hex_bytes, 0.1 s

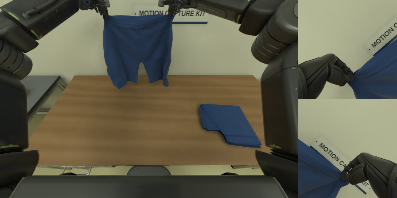R 108 124 641, 0 82 57, 0 -57 82, 0, tips 12 34 104, 18 43 106, 2 40 106, -10 38 102, -24 40 92. L -216 125 640, -1 82 57, 0 57 -82, 0, tips 13 -33 104, 19 -44 106, 4 -41 106, -11 -38 103, -24 -40 92. Base. Head 0 52. Camera 1439, 0 79 62, 100 0 0

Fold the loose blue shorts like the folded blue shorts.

7FD76183982280A80AFF880080080080080080080080080080080080080080080080089C82F800800800FFF800800800800800800800800800800800800800800800800800800800800
